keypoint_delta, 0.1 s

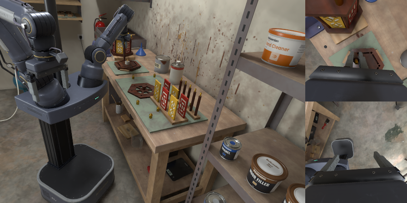R -322 359 615, 0 100 0, -46 0 -89, 110. L -198 504 1757, 7 94 34, 98 0 -21, 15. Base. Camera 1546, 5 51 86, 100 -10 0

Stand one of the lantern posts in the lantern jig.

L500510500486500503515500497 B500500500
